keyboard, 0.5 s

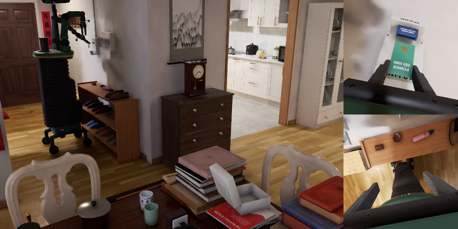R -1178 265 4512, 0 100 0, 56 0 -83, 110. L -1214 409 4865, 64 64 42, -55 0 83, 53. Base. Camera 1781, 0 30 96, 100 1 0

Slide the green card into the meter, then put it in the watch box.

L> d13 f23 w11 x10
